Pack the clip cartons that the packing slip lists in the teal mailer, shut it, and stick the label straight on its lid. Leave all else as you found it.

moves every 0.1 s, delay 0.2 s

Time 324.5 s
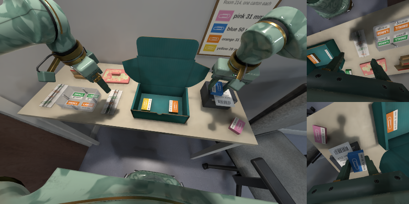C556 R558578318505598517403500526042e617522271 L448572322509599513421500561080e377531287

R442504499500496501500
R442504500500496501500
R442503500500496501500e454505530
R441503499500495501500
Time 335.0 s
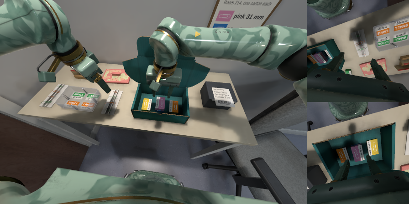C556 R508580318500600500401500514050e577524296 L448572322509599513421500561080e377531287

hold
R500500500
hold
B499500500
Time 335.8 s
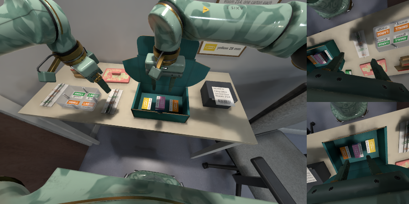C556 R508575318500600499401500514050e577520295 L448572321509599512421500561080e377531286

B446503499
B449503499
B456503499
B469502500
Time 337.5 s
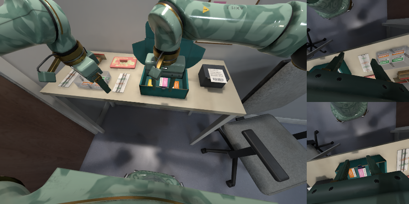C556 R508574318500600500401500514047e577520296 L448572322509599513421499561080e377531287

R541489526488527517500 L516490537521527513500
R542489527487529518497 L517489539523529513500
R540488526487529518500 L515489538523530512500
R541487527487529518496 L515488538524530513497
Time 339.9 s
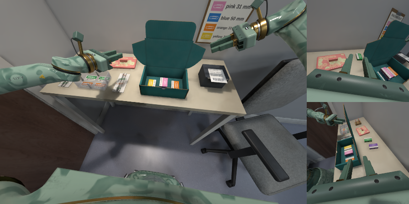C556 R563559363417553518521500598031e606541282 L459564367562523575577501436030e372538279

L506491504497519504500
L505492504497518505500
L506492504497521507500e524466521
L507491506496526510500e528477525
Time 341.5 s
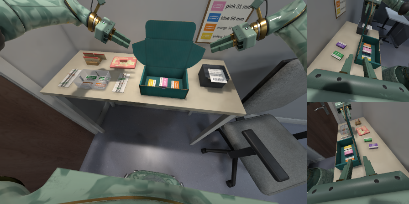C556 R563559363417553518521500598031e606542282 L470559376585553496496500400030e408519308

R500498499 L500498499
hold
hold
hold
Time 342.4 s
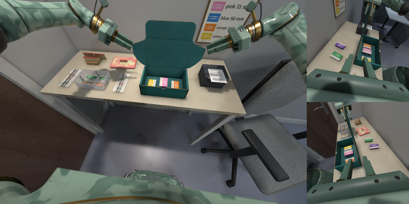C556 R558562364417553519522500598025e605545283 L475562375585553495495500400025e410521309

R486508501 L514507497
R492504500e501496500 L508504497
R496501499e505486499
Re506481498
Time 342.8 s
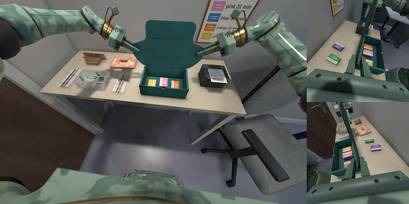C556 R550567365417553518522500598014e603546284 L482567374585553496495500400015e412523310

Re505480499
Re503480500
Re501480500
Re500480500
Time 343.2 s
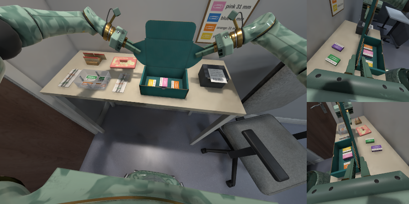C556 R550567365417553518522500598014e605538283 L482567374585553496495500400015e412523310

R500499499e499480501
Re497480502 L500500500
R499499499e495479503
Re494481503
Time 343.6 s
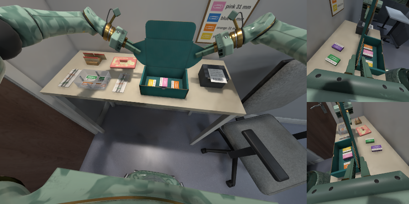C556 R550567365417553519522500598014e604529284 L482567374585553496495500400015e412523310

Re493482503
R500500499500500500486e491481503 L500499499500500500485
hold
R500499497 L499499497
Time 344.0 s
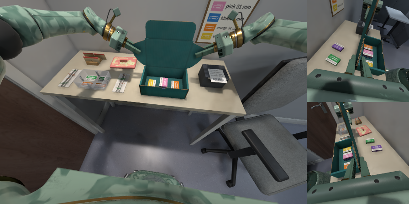C556 R550567365417553519522500598014e601521285 L482567375585553496495500400015e412523310

R499499495501507503500 L500499495500493496500
R498498494503517507500e534502474 L501498494501483492500
R496496493506524514500e543513466 L502497492502476485500
R494494494508526519500 L504495492503473479500
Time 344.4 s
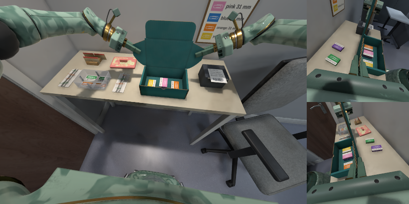C556 R550567364418551525529499596002e607520280 L482567374586551502502501400002e404522307

R493493494510526521500 L505494492504473477500
R492492494511525520500 L505494492505475479500
R493493495510526516500 L506494492505475483500
R493495495505527510500 L507495492503474489500e490551486
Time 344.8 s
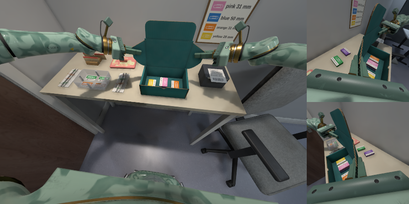C556 R548566362426529561563497578003e622531266 L483566371587529539540503409003e387533297

R493496495499526505500e498536497 L507496493498474496500e501537496
R493498496492525500500e490514511 L506499494492475502500e512515508
R492501498486524497500e484496524 L507503495487476506500e521497518
R492503498483523496500e477485532 L507504495484477509500e530486526
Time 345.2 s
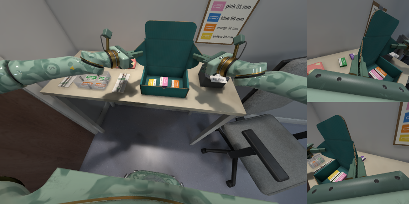C556 R546565360456523587589499545002e622545264 L485565368565523572574501433002e387546295

R492504497480523495500e470482537 L507505495482477511500
R491506497479523496500e465482537 L508507494480478511500
R491508497480521498500 L508508494481479508500
R491508497483520500500 L508509495483480505500
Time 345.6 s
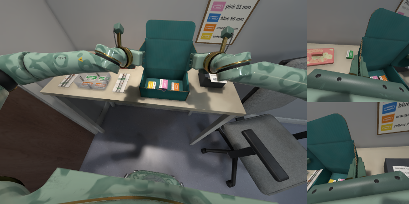C556 R544565359492546589600501508003e610539280 L487565367531545584594498466003e402539307

R491508497486517502500 L508509496486483503500
R491508498489515503500 L508508495488486501500
R492509496494510504500 L506509494493490499500
R493510493501504504500 L505510491500496497500
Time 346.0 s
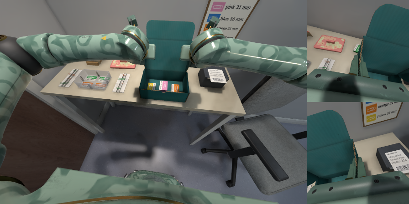C556 R541566359519560578597498477002e596533290 L489566366502560580600501496002e418534313

R495512489508500503500 L503513488507501496500
R495516487514497502500 L502516485513503495500
R495520486518496501500 L501520484517504495500
R496523486519496501500 L501524484518504496500
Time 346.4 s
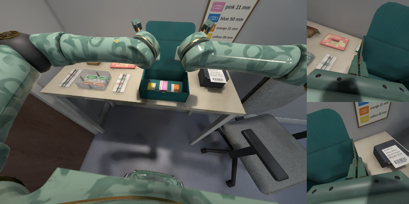C556 R541567356526550583596499471002e596537290 L489567363498550587600500503002e418538314

R496526488519496500500 L501526486518504496500
R496527490520496499500e499529496 L501528487518504496500
R497527492519495498500e497523497 L500527488518505498500
R498525493518493495500 L499526489518507500500
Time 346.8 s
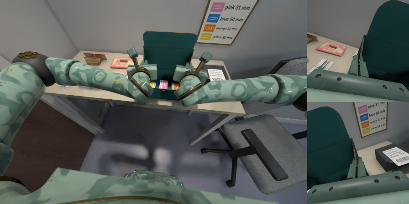C556 R540572349524515596597504475003e596551288 L488572357502515599600495498003e417551312

R498519495512493495500 L500521491513507502500e501509497
R498512498503496498500 L501514495503504501500
hold
hold
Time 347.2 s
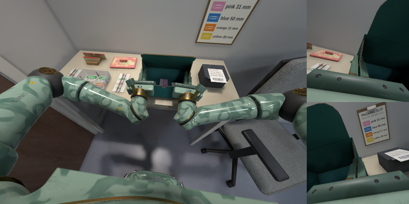C556 R540579346517486598599503483002e595556287 L487578353509486599600498491002e418557310

R497506502496498500514
hold
hold
hold
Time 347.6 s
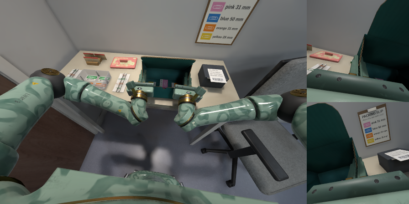C556 R539580345516487598599502484016e595556287 L487579353509485598600498491002e418557310

R500500499
R499500489500498502500
R498500477502496503500
R498499471503495503500
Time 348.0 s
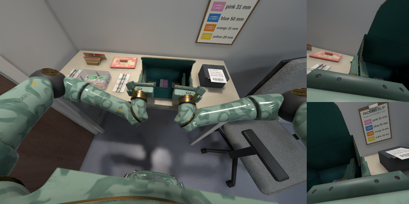C556 R539580345515489598599503485016e596556286 L487579353509485598600498490002e418557310

R502499473503496505500 L501507501
R517500485500499516500e517505486
R532499500496504527500e524500482
R535494512491509530500e522497483
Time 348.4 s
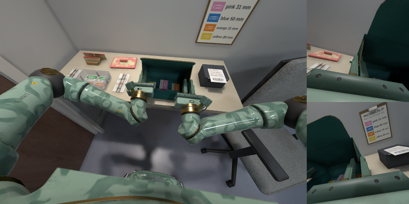C556 R540580333510487599599511491016e602560281 L488579352510486598599497489002e418557310

R529488519486512529500e516494489
R522483518481511526500e512488494
R516479514478508525500e512480496
R510474510476505526500e512472498 L500506501
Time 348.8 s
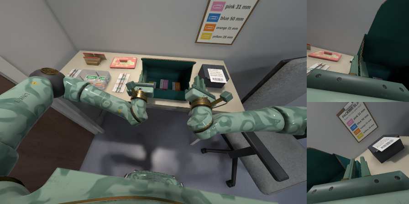C556 R553576338525510596583549473016e610557275 L488579352511486598599498489002e418557310

R503471508475503526505e509467501
R494469509475504524500e498465510
R484468511475506523510e486463519
R474469513475509522500
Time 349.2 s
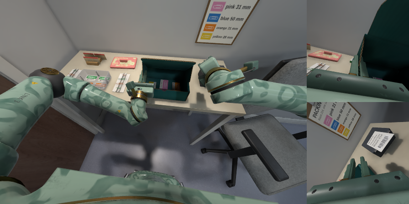C556 R556564343521551584558562448021e612544277 L488579352511486598599498489002e417557310

R466473512476512521512
R459480509477513520500
R454486504478513518510
R450492499479513517500
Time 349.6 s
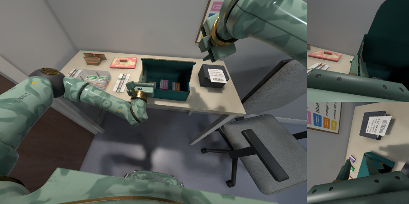C556 R544552348510581558528554420043e599528288 L488579352511486598599498489002e418557310

R449497495481513516503
R450502492481512514500
R456506490484511510500
R472510487493506505500
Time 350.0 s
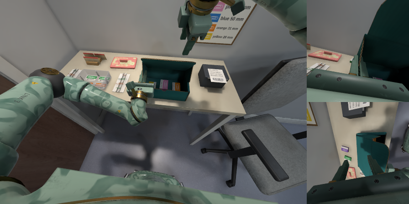C556 R523548347496595530499530405056e580518295 L488579352511486598599498489002e418557310

R489514483502502502500
R499518485508500500500
R500521488511500499500
R501524494511500498500
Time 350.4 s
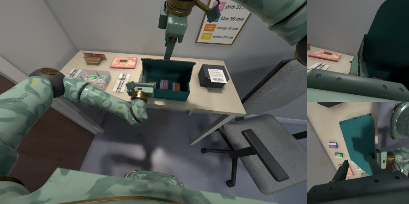C556 R513553341492597524490523403056e579520295 L488579352511486598599498489002e418557310

R501526500511500498500e509523500
R502524506511499499500
R501520509510499499500
R502517512508500499500
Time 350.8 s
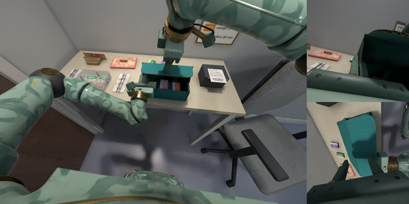C556 R512562339494592539490539408056e583528295 L488580353511486598599498489002e418557310

R502514514506500499500
R502509510
R501503504
R500497497
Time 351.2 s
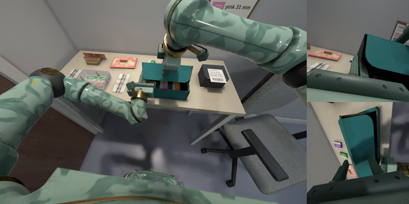C556 R513568343494588548491547412056e584533295 L488580353511487599599498489002e418557310

R499492491499500500500
R499489491497500500500
R500490493497500500500
R500493496498500500500
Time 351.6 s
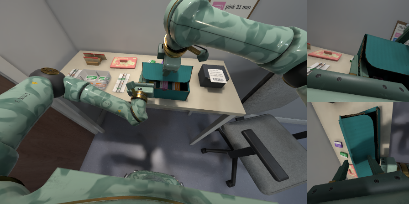C556 R513565340494589546491546411056e584530295 L488580353511487599599498489002e418557310

hold
hold
hold
hold
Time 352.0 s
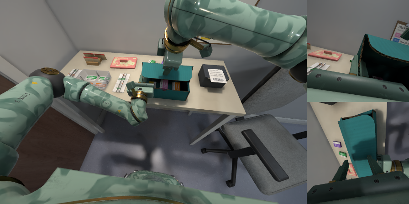C556 R513563339494589544491544411056e584528295 L488580353511487599599498489002e418557310

R501501501
R501502502
R501502503
R501501502
hold
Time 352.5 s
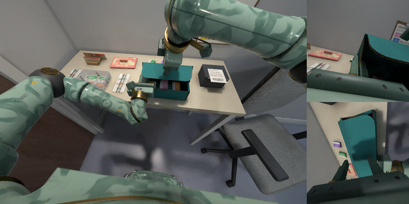C556 R513564340494589544491544411056e584528295 L488580353511487599599498489002e418557310

hold
L500504500497500499514
hold
hold
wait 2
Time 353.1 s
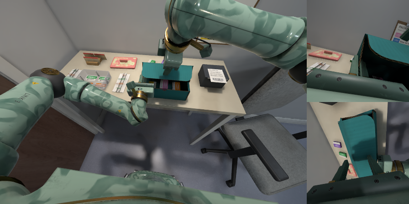C556 R513564340494589544491544411056e584528295 L488580353510487599599498490002e418557310

hold
L500499496500501499500
L498499485501503498500
L496499475501505497500
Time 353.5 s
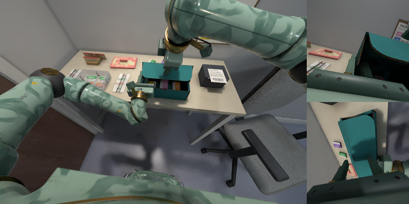C556 R513564340494589544491544411056e584528295 L488581352510489599599497489016e417557309

L495498471502505496500
L490498475
L473499491500496502500e481500493
L460499509497490506500
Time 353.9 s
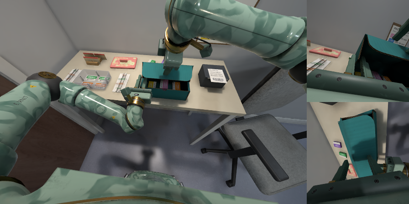C556 R513564340494589544491544411056e584528295 L486580342516487598598493483016e412561306

L461497526490488505500
L471496536483488502504
L480494541477492500500e487461503
L490494541473498498510
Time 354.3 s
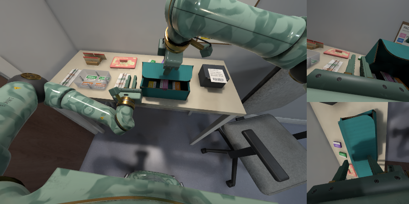C556 R513564339494589544491544411056e584528295 L471579348503497600600498496016e403553304

L502494537470507496500
L512495531469515494506
L521497526470520492500
L527500521471521492509
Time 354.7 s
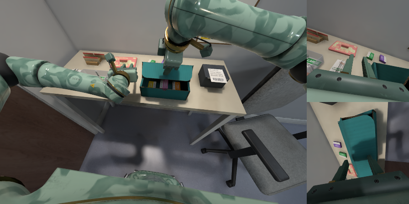C556 R513564339494589544491544411056e584528295 L470577367510542590599492493032e397532304

L532502517472518494500
L535503514473516496507
L540507511474512500500
L544512508476509503500
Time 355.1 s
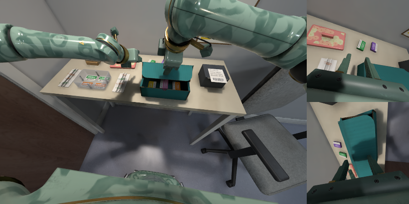C556 R513564339494589544491544411056e584528295 L481577374533569564594478475048e403521306

L548517503476505505500
L547521498477502506500
L543523494479499506500
L538523491482496505503
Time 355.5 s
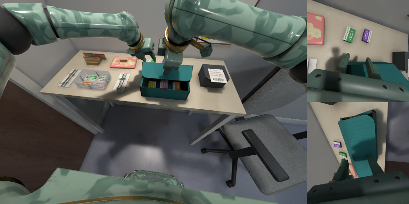C556 R513564339494589544491544411056e584528295 L500583377535588531593473475048e430524314

L529519488489496504500
L519513486496498502500
L509506490
hold
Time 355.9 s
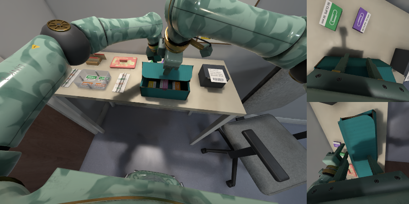C556 R513564339494589544491544411056e584528295 L514592373527595512595475484051e450531314

hold
L500501499
hold
hold
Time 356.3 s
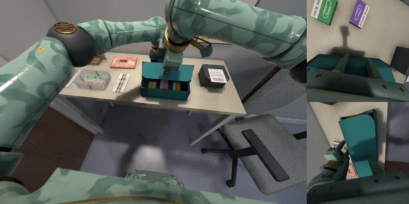C556 R513564339494589544491544410056e584528295 L516593371527595512595475484051e450531314

R501515498499501500500
R503529497499502500500
R503531500499502500500
R502525505
R501518509
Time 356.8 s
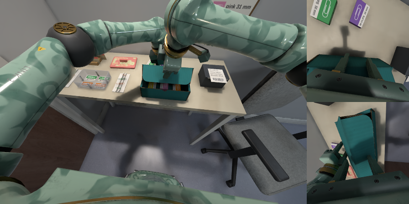C556 R514571339495590543489542410056e585533295 L516593371527595512595475484051e450531315

R501513509
R501511505
R500511500
R500512497
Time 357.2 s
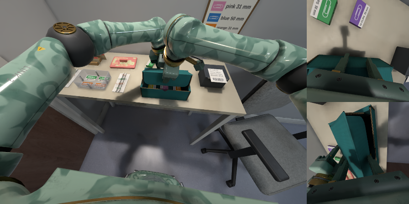C556 R514578341495590542488542410057e584538295 L516593371528595512595474484051e450531315

R499511495500500500511
R499509492495500501500
R498504489491499501514
R498504488489499501500
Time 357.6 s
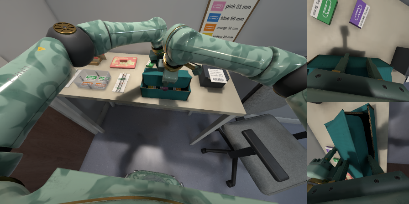C556 R514582340495591542488541410068e585540295 L516593371528595512595474484051e450531315

R498507489490500502500
R499511492493500501500
R499514494495500501500
R499516496
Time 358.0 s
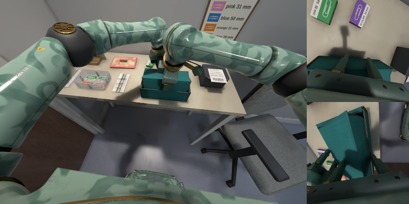C556 R513584336493595530488529405077e584540295 L516593371528595512595474484051e450531315

R499515497
R500511498
R500507499
hold
